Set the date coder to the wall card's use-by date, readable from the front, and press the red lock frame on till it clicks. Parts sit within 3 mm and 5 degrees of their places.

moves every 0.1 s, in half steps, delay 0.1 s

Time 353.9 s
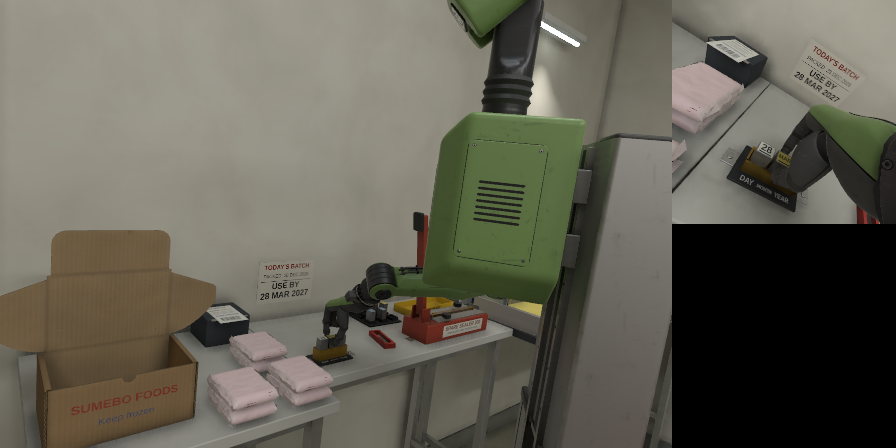C507 R512605518488599503440491580012t515528624i515566626m507545563r490542557e607550504

R500484500t500487500m500500506r500499505
R500478500502500501500m499500506r500499506
R499474498502502501500m499500506r500499505
R500468494502504501500
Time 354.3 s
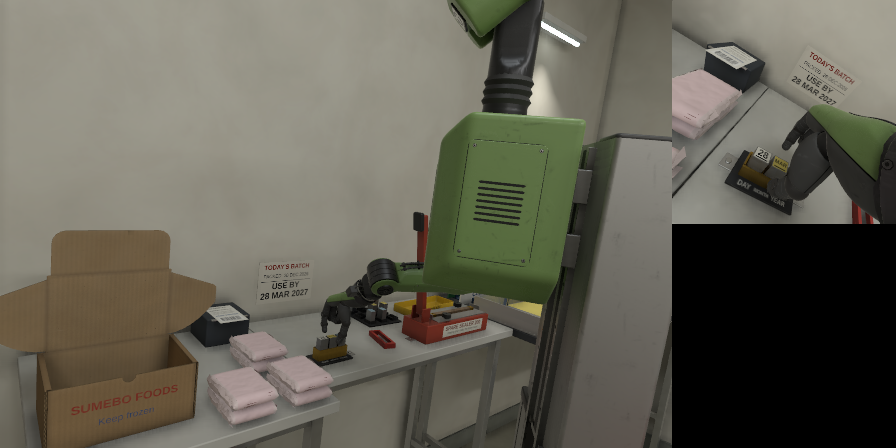C507 R512600518487599504441489580031t515515624i515578626m506544571r490540564e607547507

R499464490501508502500r500500502
R499470488499510502500m500500501
R497480490499508502500
R498490494499504502500
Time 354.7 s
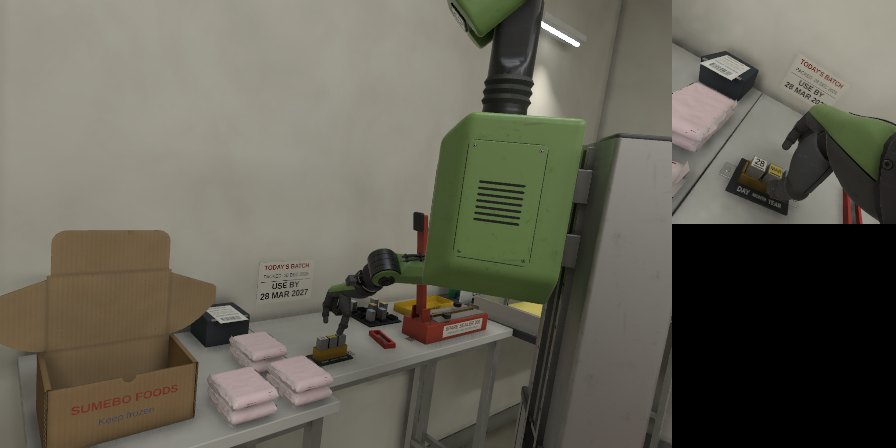C507 R512594516485599504446488583031t515515624i515578626m506544574r490540566e606546508

hold
hold
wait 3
R498502501
hold
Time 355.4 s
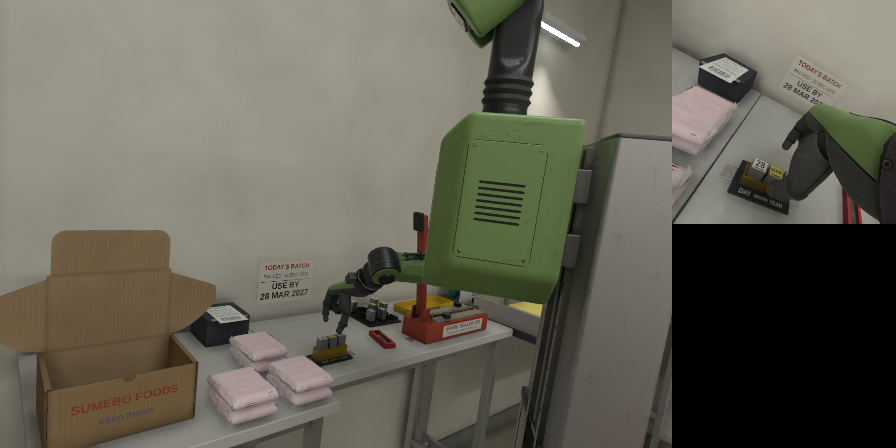C507 R512594516485599504446488583031t515515624i515578626m506544574r490540566e606546508

hold
hold
B496500501
B485500502
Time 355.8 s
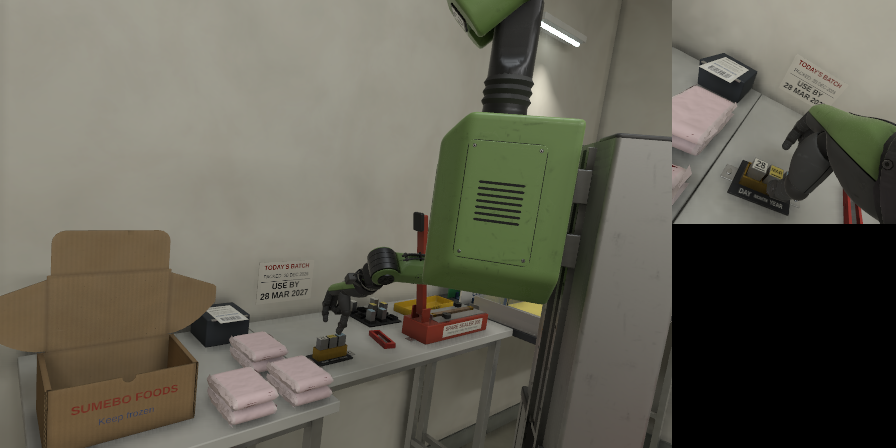C507 R512594516485599504446488583031t515515624i515578626m506544574r490540566e607546508

B470500505
B457500509
B447499511
B443499512
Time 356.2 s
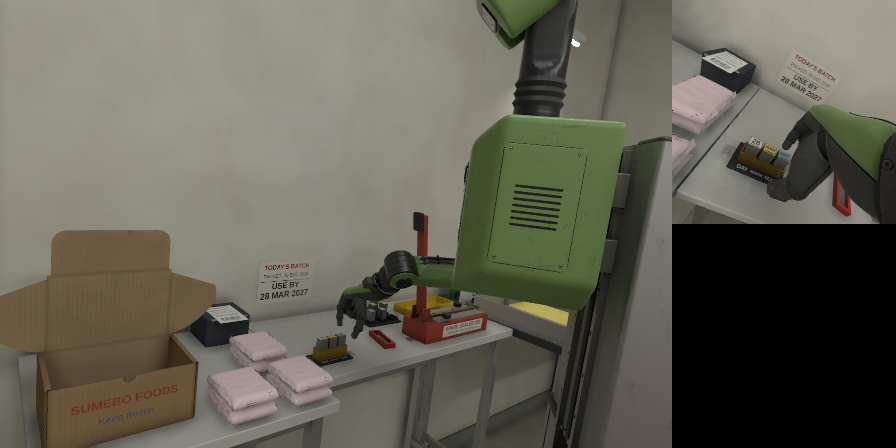C507 R527594510485599504445488583031t515515624i515578626m506544574r490540566e621546504

B443499510
B450499508
B459500506
B473500503
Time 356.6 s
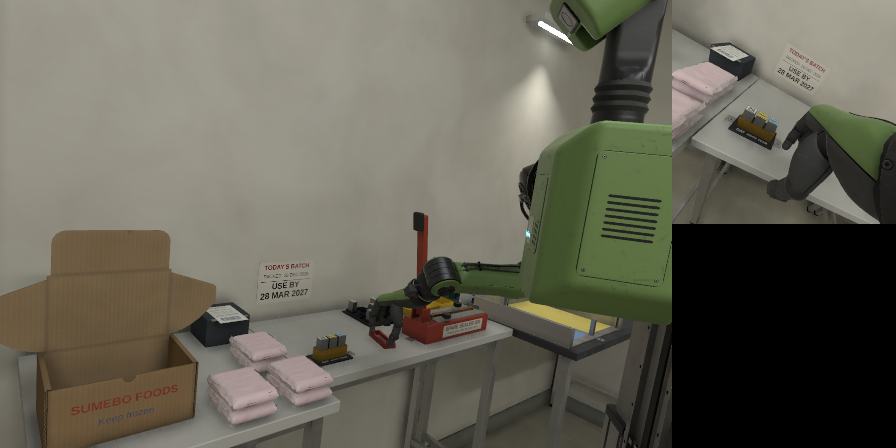C507 R546594503484599503443488581031t515515624i515578626m506544574r490540566e640546499

hold
hold
R492504500
hold
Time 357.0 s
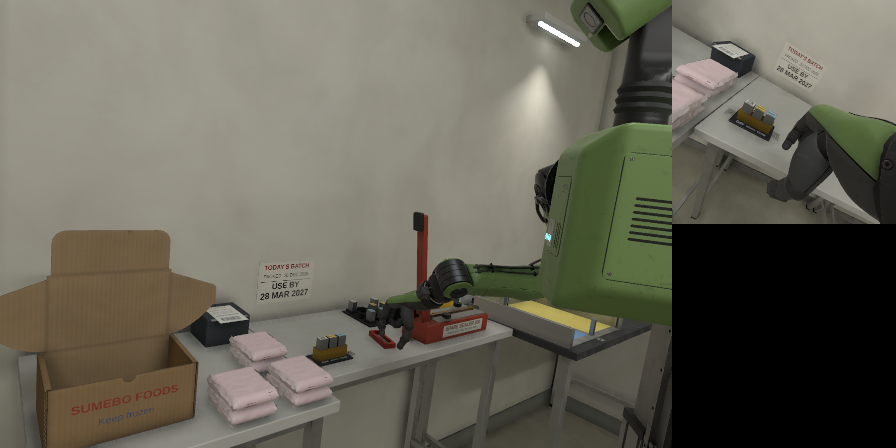C507 R546594502485599503442488581031t515515624i515578626m506544574r490540566e642546499

hold
hold
hold
hold
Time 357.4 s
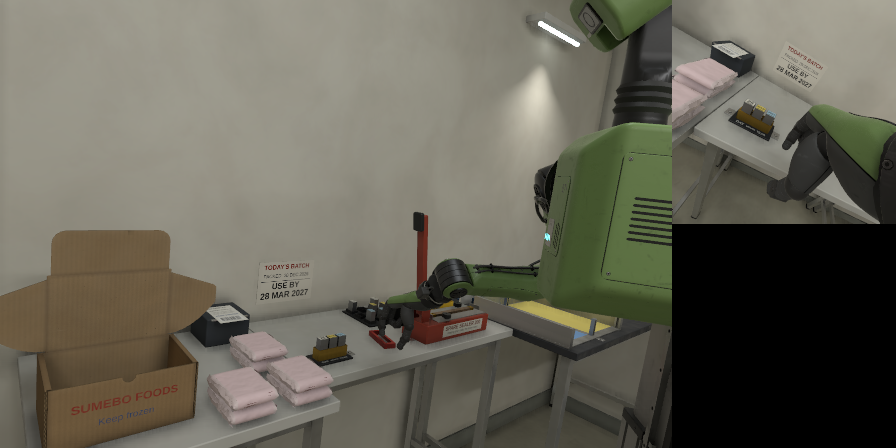C507 R548594502485599503442488581031t515515624i515578626m506544574r490540566e642546499

hold
hold
R500502508500506500500
R497504519500514500500
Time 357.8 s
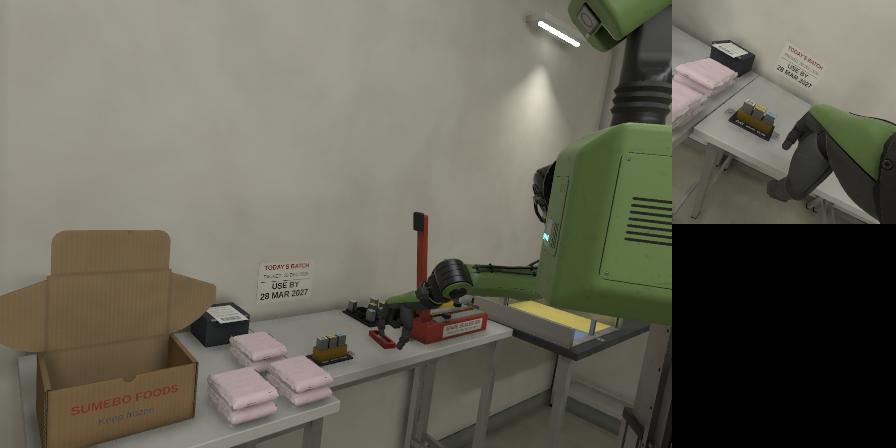C507 R547594503485599503444488582031t515515624i515578626m506544574r490540566e642547498

R494508533499522498500
R495512541499528498500
R494512547498534499500
R494512554498536499500
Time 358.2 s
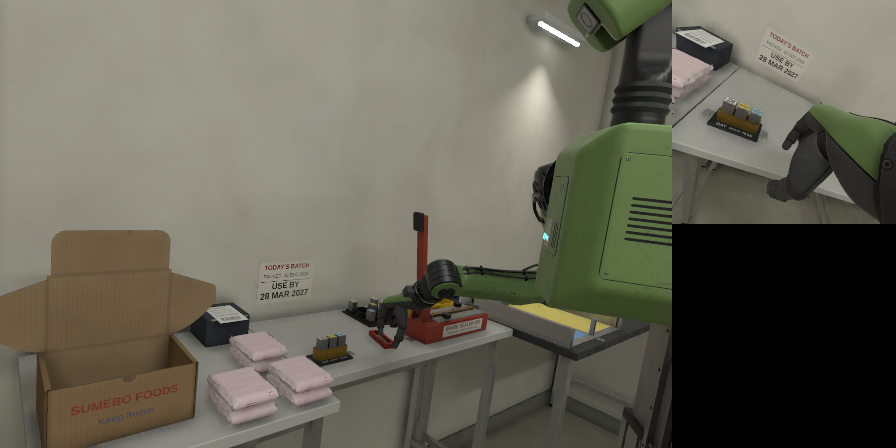C507 R546597511487599505461490592031t515515624i515578626m506544574r490540566e637551497

R493512556499538498500
R495510555498538499500
R496510555498538499500
R498508554498538499500
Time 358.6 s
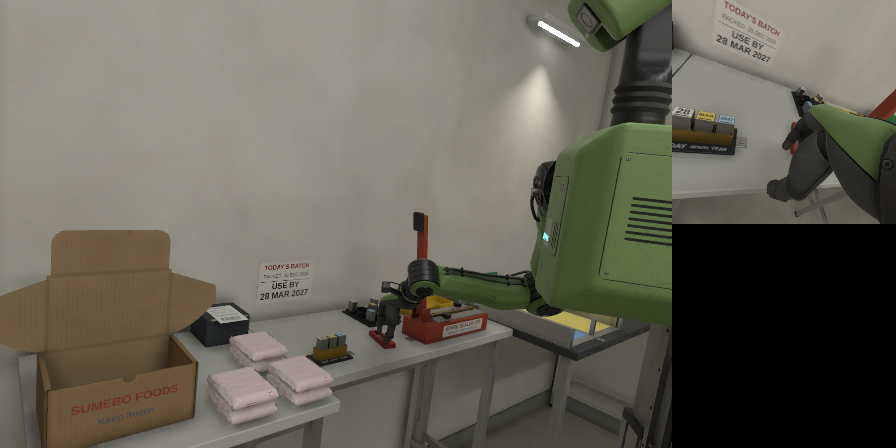C507 R545600523490599507488492599031t515515624i515578626m506544574r490540566e628556496

R498508552498538499500
R498506552497538497500
R499506550497538497500
R499506550498538499500
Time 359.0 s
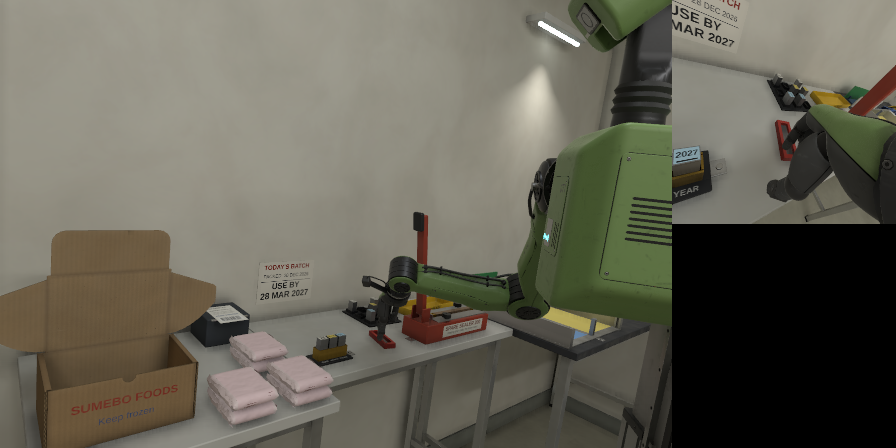C507 R544602534493600507517494598031t515515624i515578626m506544574r490540566e618559496

R501504549498538499500
R503502547498538499500
R502502545497536497500
R503502543497536497500
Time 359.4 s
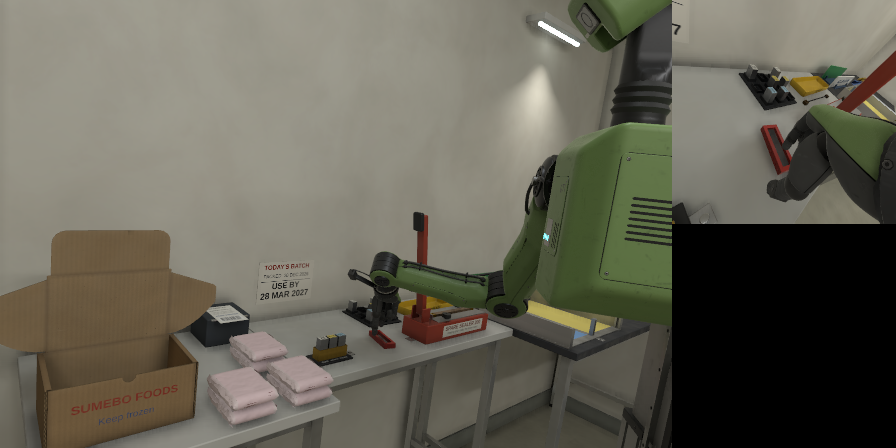C507 R544603544497600506544496590031t515515624i515578626m506544574r490540566e607558497

R505500542498538499500
R507500540498538499500
R506500538496538499500
R506500536496538499500
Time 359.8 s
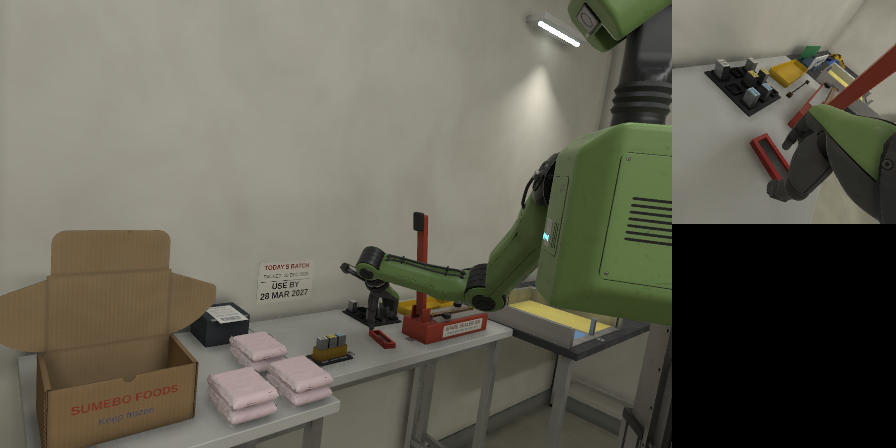C507 R545603553499600504567498574031t515515624i515578626m506544574r490540566e595556499

R510498530498538499500
R512494522497536497500
R513490509495534495500
R515490500494532493500
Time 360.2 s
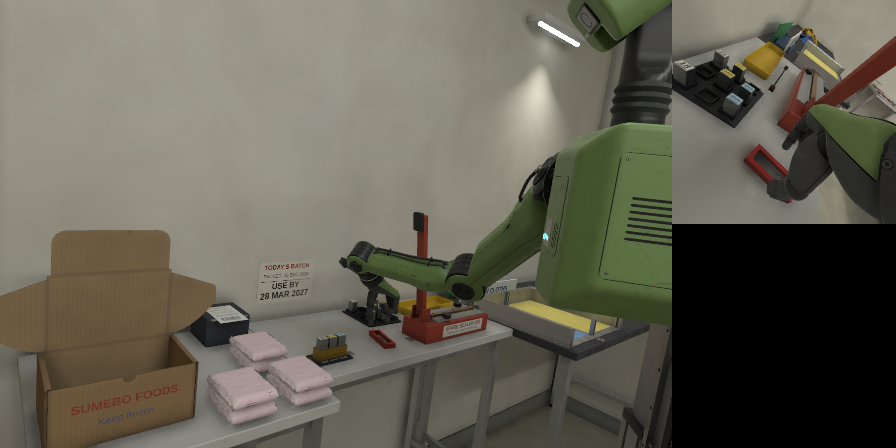C507 R547602557502600500585499553031t515515624i515578626m506544574r490540566e586551501

R513496494494526493500
R511504493495520495500
R507516494497514497500
R503526497498506501500
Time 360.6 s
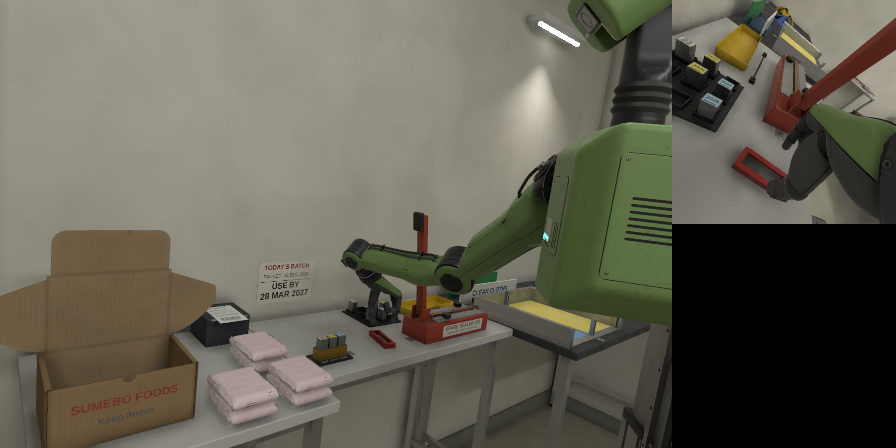C507 R550603556505600496592497539031t515515624i515578626m506544574r490540566e581549501

R502528499
R500520500
hold
R499502498500500500500
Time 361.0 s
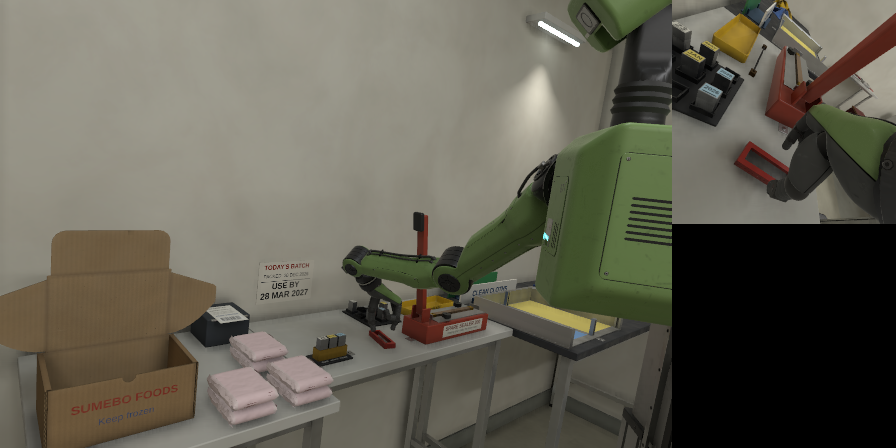C507 R550608556504600495592498538031t515515624i515578626m506544574r490540566e580549501

hold
hold
R500510500
R500522500501500502500
R500528500
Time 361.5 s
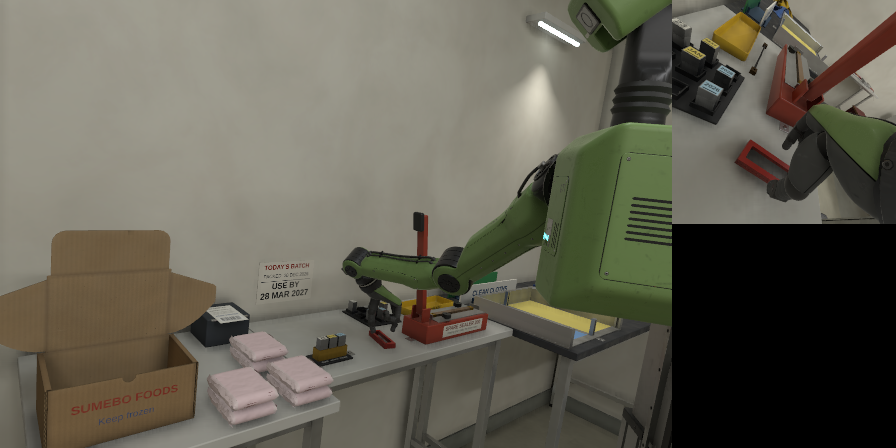C507 R550610556504600495592499538031t515515624i515578626m506544574r490540566e579549500

R500526500499500502500
R500520500
R500514500501500502500
R499508498
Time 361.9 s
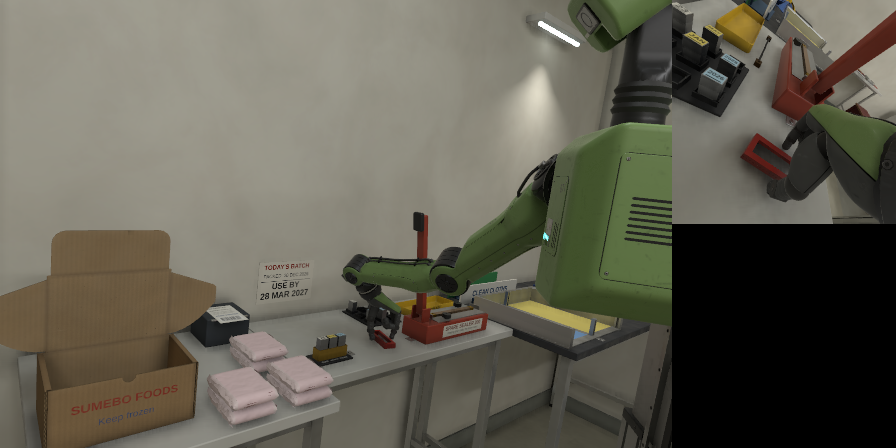C507 R550614556502600494592500538031t515515624i515578626m506544574r490540566e578549500

hold
R500500500
hold
Rt500504500i500495500
Rt500505500
Rt500505500i500495500
